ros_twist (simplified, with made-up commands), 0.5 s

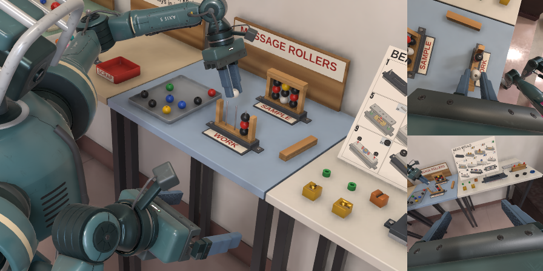R 374 -157 273, 62 66 -42, 73 -68 0, 110. L 422 491 131, 30 -24 -92, -63 -78 0, 22. Base. Camera 385 -776 820, -2 84 -55, 100 5 4

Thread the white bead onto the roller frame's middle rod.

right_twist: {linear: {x: 0.000, y: 0.000, z: 0.000}, angular: {x: 0.00, y: 0.00, z: 0.00}}
right_gripper: {position: 0.110}
left_twist: {linear: {x: 0.011, y: -0.021, z: -0.016}, angular: {x: 0.00, y: 0.00, z: -0.04}}
left_gripper: {position: 0.000}
cmd_vel: {linear: {x: 0.000, y: 0.000}, angular: {z: 0.000}}
